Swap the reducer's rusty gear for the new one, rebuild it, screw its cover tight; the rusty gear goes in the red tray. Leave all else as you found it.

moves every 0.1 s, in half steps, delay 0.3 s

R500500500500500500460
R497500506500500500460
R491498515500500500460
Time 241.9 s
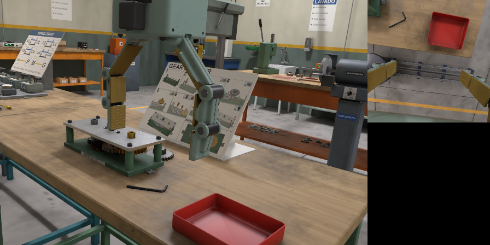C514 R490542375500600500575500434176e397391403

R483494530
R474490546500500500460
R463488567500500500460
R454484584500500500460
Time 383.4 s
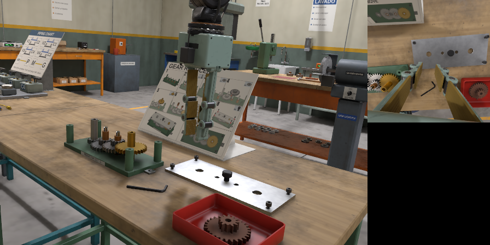C514 R517558457498600501564502423040e433401426

R537522486499490494500
R515544494
R504564499
R500560500498500498500
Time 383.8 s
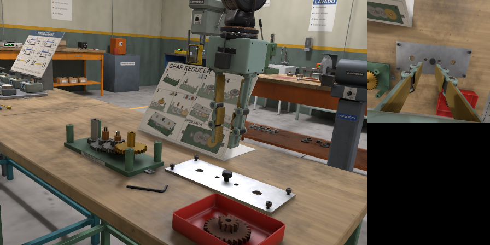C514 R532560450498600501574502433040e441408424

R498542502
R500520500
hold
R500500500500500498500
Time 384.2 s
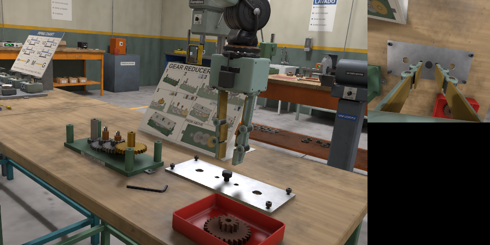C514 R534572450499600500575501434040e446413425

hold
hold
hold
hold
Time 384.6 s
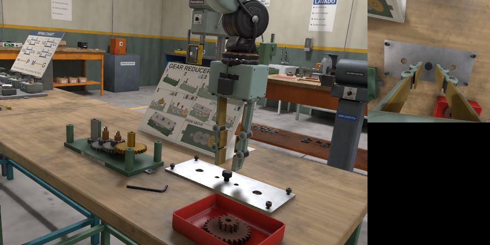C514 R533573450500600500575500434040e446413425

R500508502
R500516502
R500526500
R500532498
R500528500
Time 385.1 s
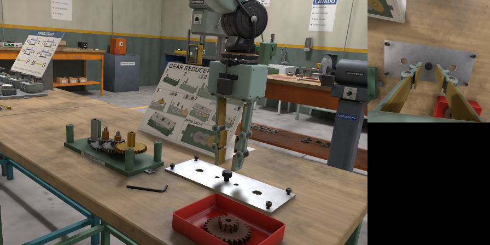C514 R533574450500600500575500434040e447414426

R500518500
hold
R500502500
hold
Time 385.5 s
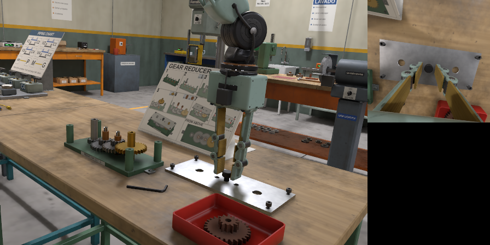C514 R533580450500600500575500434040e449417426

R500500500500500500460
hold
hold
hold
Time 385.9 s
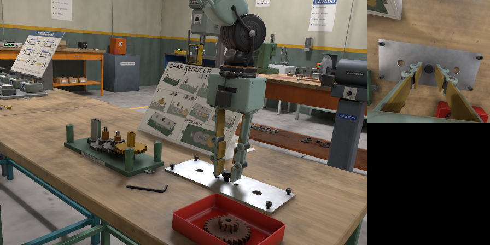C514 R533581450500600500575500434038e449416426

hold
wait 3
R500482500
R500466500
R500452500
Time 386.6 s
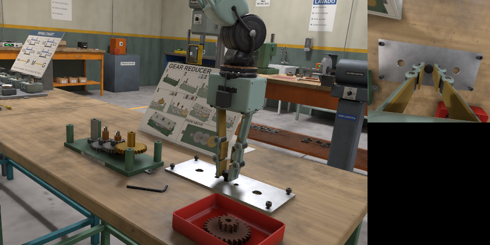C514 R533581450500600500575500434025e449417426

R500450500
R500466500
R500484500
hold
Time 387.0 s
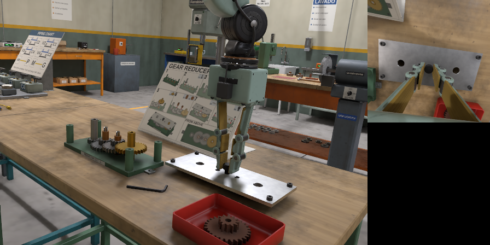C514 R533573450500600500575500434025e446413425

hold
hold
hold
R500478500
R500458500
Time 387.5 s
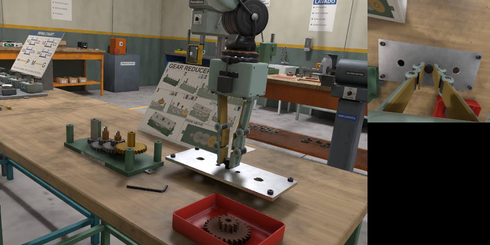C514 R533572450500600500575500434025e446412425

R500428500
R500410500
R498406502
R495420503
